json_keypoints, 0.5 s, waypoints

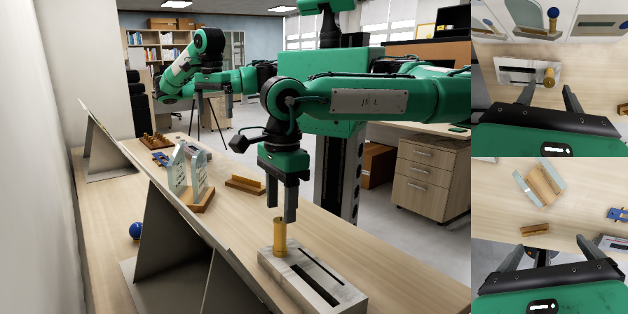R 463 -195 252, -1 0 -100, -1 -100 0, 110. L 696 181 136, 1 0 -100, -50 -87 -1, 56. Camera 1143 441 411, -73 -60 -31, -62 78 -4
{"right": {"points": [463.4, -194.6, 372.3, 463.7, -129.5, 252.3, 461.9, -259.5, 252.2]}, "left": {"points": [694.5, 181.1, 255.7, 677.0, 148.1, 135.5, 714.9, 213.9, 136.0]}}

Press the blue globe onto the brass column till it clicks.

{"right": {"points": [553.7, -177.8, 356.2, 562.7, -117.5, 237.7, 513.3, -222.4, 237.3]}, "left": {"points": [635.3, 215.7, 299.4, 618.0, 182.7, 179.2, 656.1, 248.4, 179.7]}}
